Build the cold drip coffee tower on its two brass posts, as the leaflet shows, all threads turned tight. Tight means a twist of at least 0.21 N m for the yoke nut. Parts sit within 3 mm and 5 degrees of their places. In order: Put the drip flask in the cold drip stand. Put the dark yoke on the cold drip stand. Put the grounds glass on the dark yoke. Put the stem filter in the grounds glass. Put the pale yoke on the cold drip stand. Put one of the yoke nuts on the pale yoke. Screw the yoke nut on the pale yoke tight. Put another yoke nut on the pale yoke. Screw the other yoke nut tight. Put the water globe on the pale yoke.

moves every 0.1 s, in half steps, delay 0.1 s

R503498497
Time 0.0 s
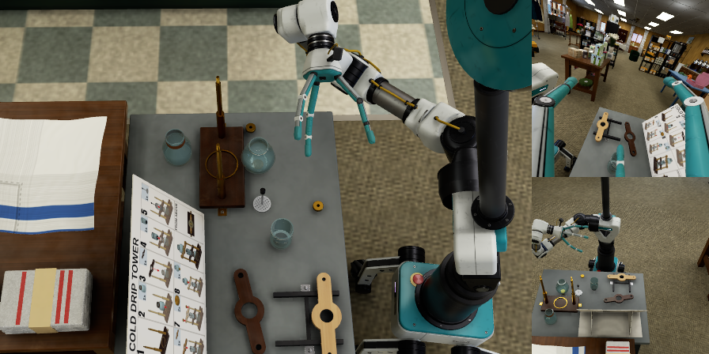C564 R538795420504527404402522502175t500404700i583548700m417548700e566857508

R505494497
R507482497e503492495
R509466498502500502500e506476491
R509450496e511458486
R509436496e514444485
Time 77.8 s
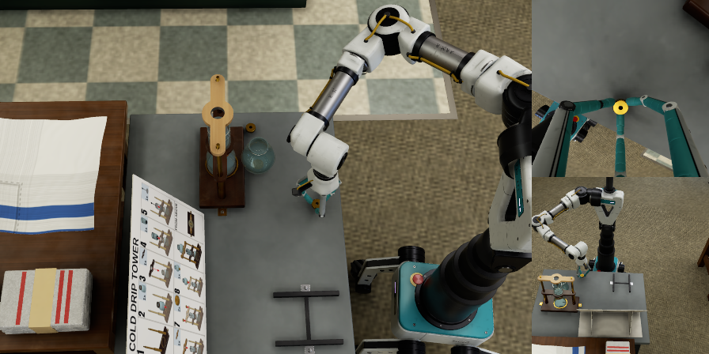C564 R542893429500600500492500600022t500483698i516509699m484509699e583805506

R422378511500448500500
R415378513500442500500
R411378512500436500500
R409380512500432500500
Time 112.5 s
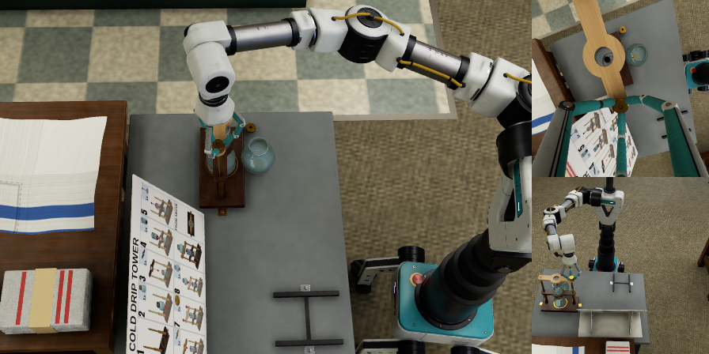C564 R479824434500600500566500424022t500483698i517506699m487511698e559770472

R505496497500520500500
R503496497500516500500i462490483m528472483
R501496496500514500500
R501496496500514500500i462492483m528471483
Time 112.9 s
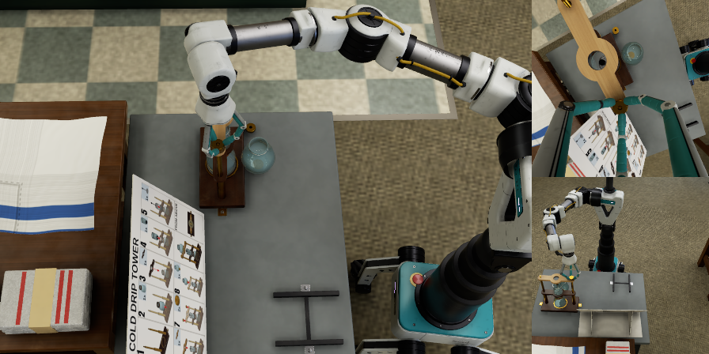C564 R480824434500600499558499418021t500483698i515505698m486512698e559770472

R501496496502522500500
R501496494502530500500i462493483m527469483
R501496494502538500500
R501496496500538500500i461495483m526467483
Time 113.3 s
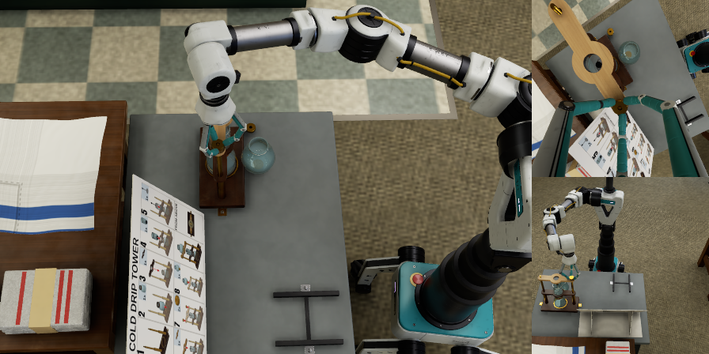C564 R480824434500600500547500412021t500483698i515503698m486513698e559770472

R501496496500534500500i461497483m525465482
R501496496500526500500
R501496496500520500500i460499484m524463482
R499496496500516502500
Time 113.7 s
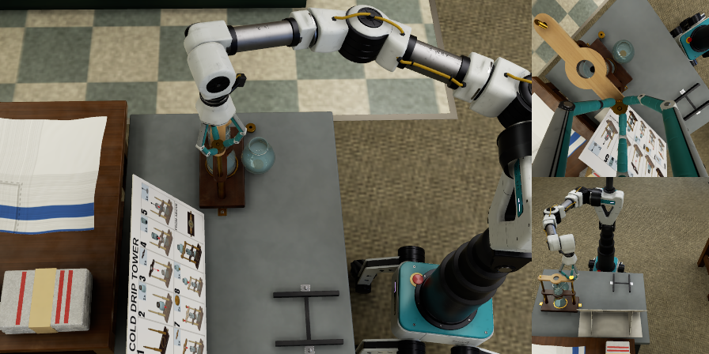C564 R480824434501600500533500406021t500483698i515503698m487513698e559770472

R503498497500500500500t501525491i460501484m523461482
hold
Rt501525491i460503484m523460481
hold
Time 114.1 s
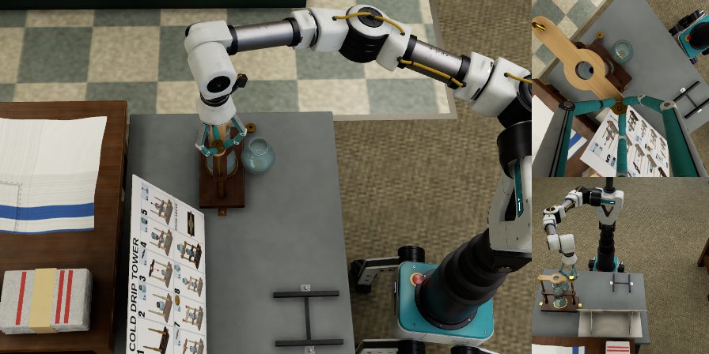C564 R480824434501600500533500406021t500483698i514504698m485512699e559770472

hold
R505498497500500500500t501529489i492476493m528474484
Rt500527490i504482502m527506494
Rm528506493
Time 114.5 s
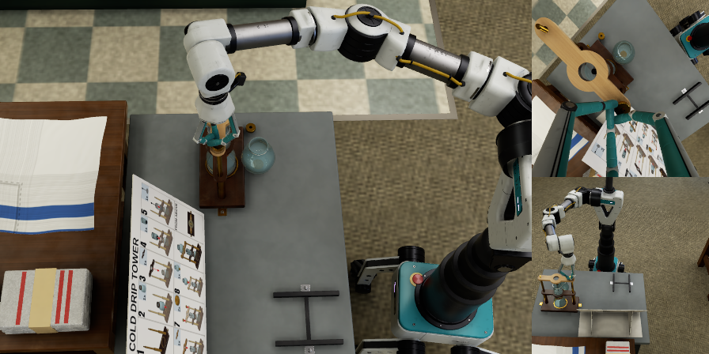C564 R479824436500600500532500405017t500489696i484499687m493483691e559770473

Rt500525491i496489497m528505492
Rt500525490i495489495m528503491
hold
Rt500522491i497492496m524502491
R506496483t500508497i511501504m510510499
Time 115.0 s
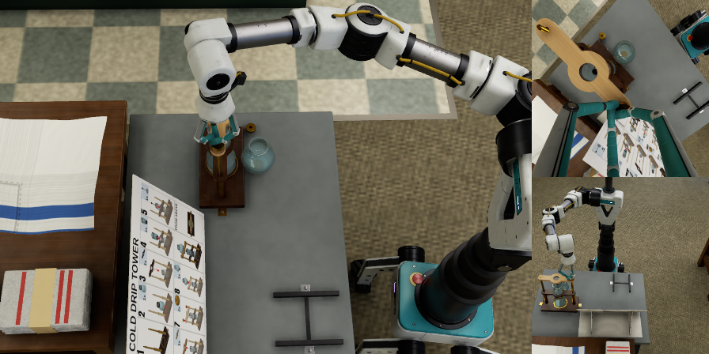C564 R479824436500600500532500405016t500490697i484499689m493484692e559770472

R506496483500498498500t500490501i529512509m491521505
R507496485t500483502i536516510m482526507
Rt500484502i538515510m482524506
Rt500492501i531512507m488520504
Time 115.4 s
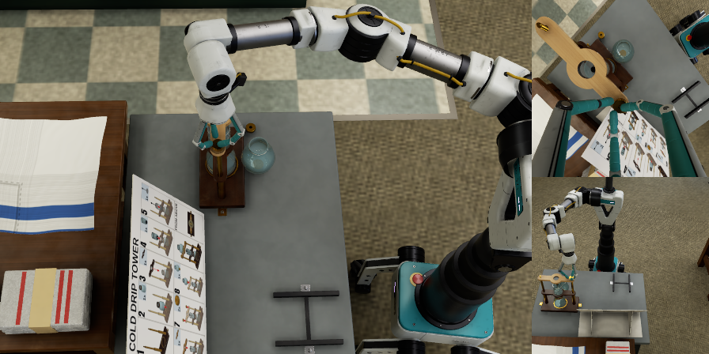C564 R480823434500600500533500406030t500473699i510508695m477508699e558769471

Rt500499500i525510506m498508501
Rt500502500i500500501m503502500
Ri492497499
R502496499i491496499m503498500
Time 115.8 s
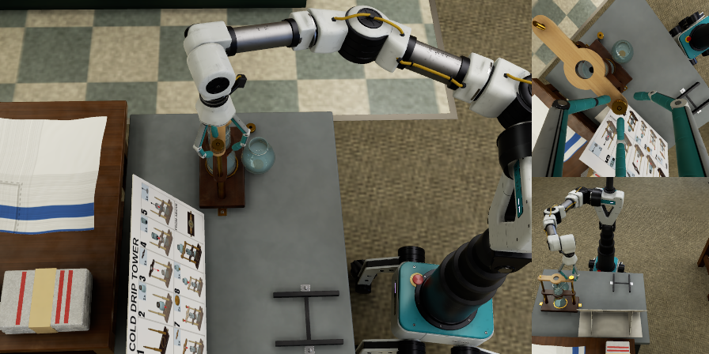C564 R480824434501600500533500406045t500473699i527515700m476515699e559770472

Rt500501500
hold
Ri499500500
hold
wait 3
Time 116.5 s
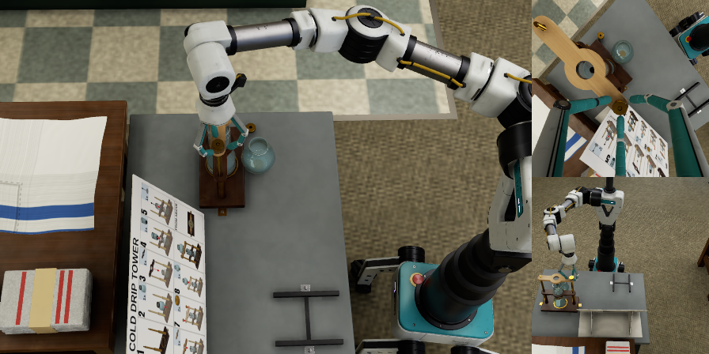C564 R480824434501600500533500406040t500474699i523513700m477513700e558770472

hold
R503498497
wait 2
R503498497500460500500t500502499i497498499m503498499
R503496497500418500500t500506499i492495498m508495498
R503496497500384500500t500502500i498499500m502498500
R502496498500372500500t500498501i502501501m497501501
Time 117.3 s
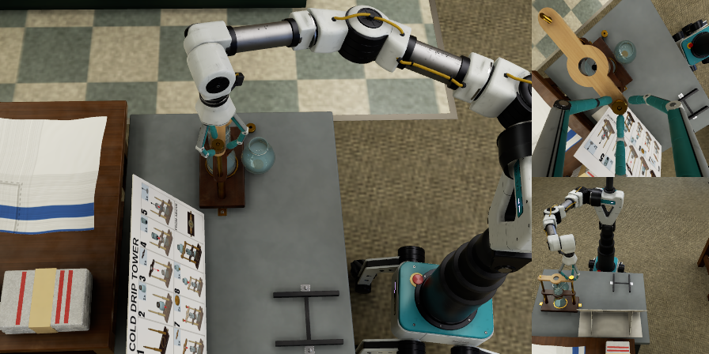C564 R480824434501600500554500416029t500478699i518510698m482511698e558770472

R502498498500368500500t500497501
R502498498500372502500t500502500i498499500m502499500
R503498497500404502500t500509500i492496500m508496500
R503498497500442500500t500501500i498499500m501500500
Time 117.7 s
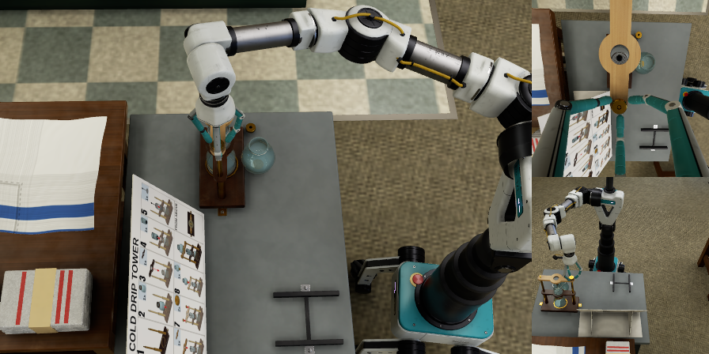C564 R480824434500600501595500470032t500477699i519511699m481511699e559770472

Rt500506498i493496497m507496497
Rt500514495i484490493m517490493
Rt500515495i483490493m518490493
Rm516491494
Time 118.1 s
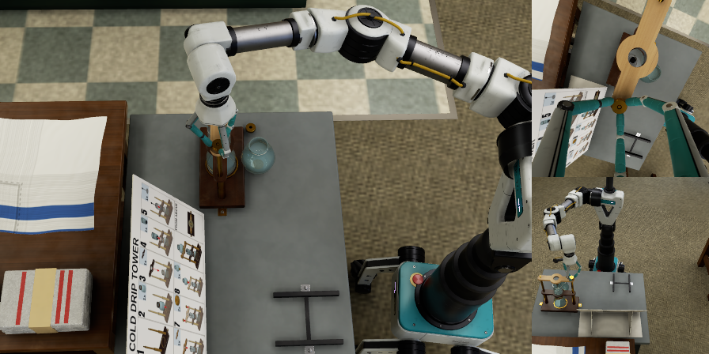C564 R480824434501600501599499487023t500481699i514509698m485509698e559770472

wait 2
R504496499500512500500t500517494i480488492m521488492
R504496499500524500500t500518494i479487491m522488491
R504496499500534500500
R504496499500538500500t500520493i477486490m523486490
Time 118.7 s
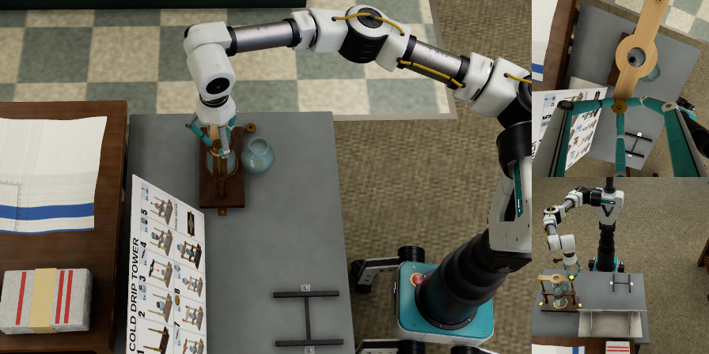C564 R480824434501600500598499482022t500481698i514508698m485509698e559770472

R504496499500540500500t500523492i473485488m526483488
R504496499500540500500t500525490i468485485m528480486
R504496499500542500500t500527490i466485484m528478485
R504496499500542500500i465487484
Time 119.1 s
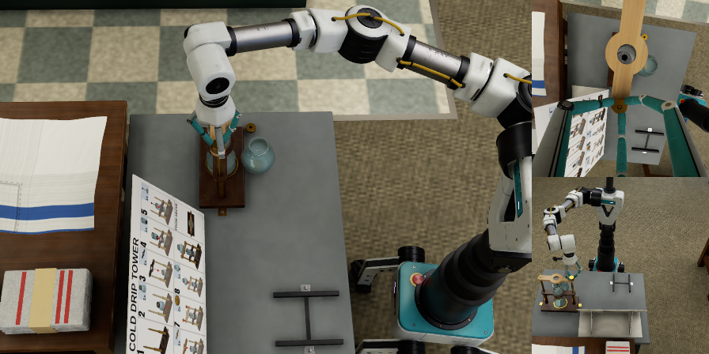C564 R480824434501600500592499461022t500481698i516505698m488511698e559770472

R504496499502542500500i464488484m525476486
R504496499502540500500i464489484m525474485
R503496497500534500500t500523492i470494488m522474487
R501496496500526500500t500519494i475498491m517475490
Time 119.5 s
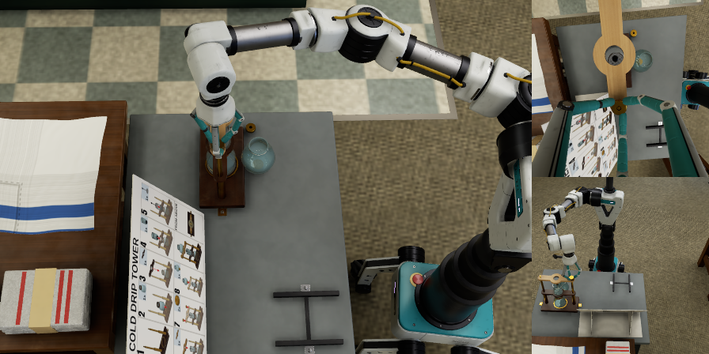C564 R480824435501600500581500442021t500482698i514503697m488513698e559770472

R501496496500518500500t500522492i470497489m520471487
R501496496500516500500t500525491i466496487m523468485
R501496496500514500500t500526490i464496485m524466483
R501496494500516502500i464497485m523465483
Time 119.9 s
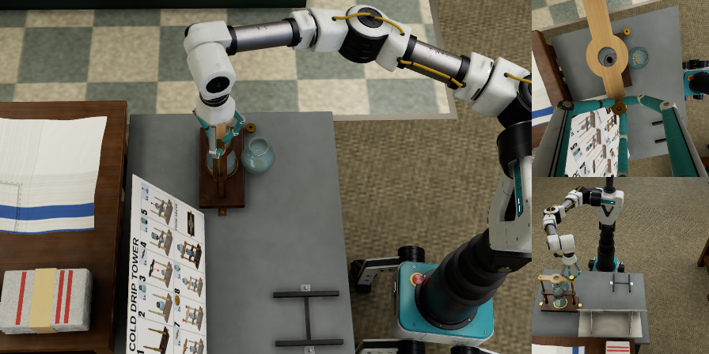C564 R480824435501600500575499433021t500482698i514502698m488514698e559770472

R501496494500522502500i464499485m522464483
R501496494502530502500m521463483
R501496494502530500500t501526490i463501486m521462483
R499496494500524500500t501525491i465503487m521460483
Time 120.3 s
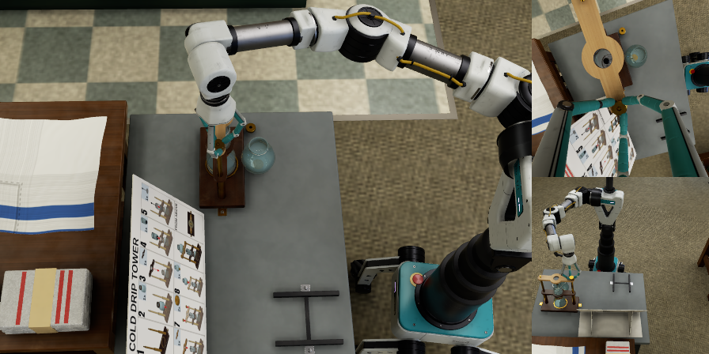C564 R481824435501600500566500425020t500483697i512502697m488515698e559770472

R495496493500518500500t501525491i469499488
R495498495500516500500i485485492m520460483
R497498497500516502500t501527490i493477492m521465484
R496498499500516502500
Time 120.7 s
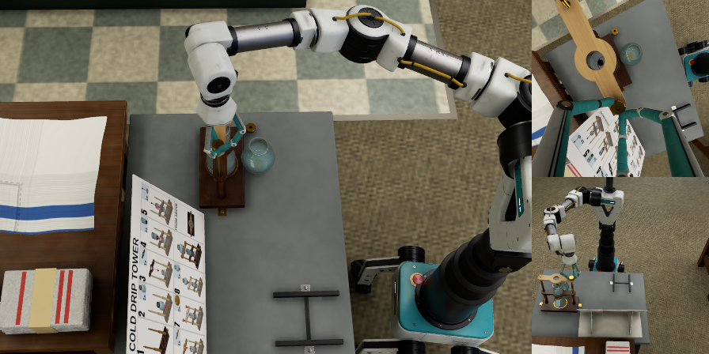C564 R481824434501600500558499419022t500480698i492513692m488511698e558770472

R496498501500522502500
R500498502502530500500t501529490i496482496m523470484
R500498502502536500500
R499500504502540500500
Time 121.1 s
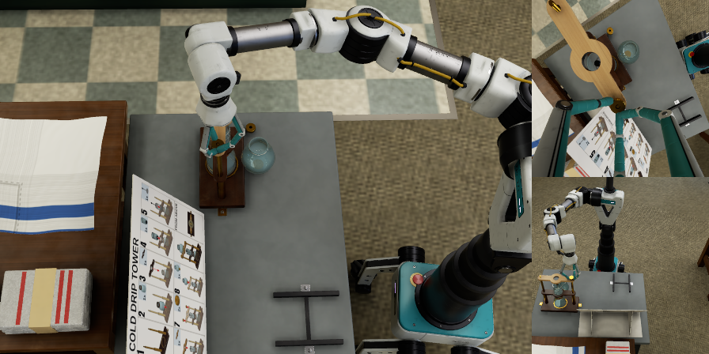C564 R480824433501600500548499413022t500478699i492512692m485506698e558770472

R499500504500542500500
R503500503500540500500t501531488i499483496m526479485
R509494490500532500500t500525491i494492497m527506493
R509494488500524500500t500521493i496493498m525507495
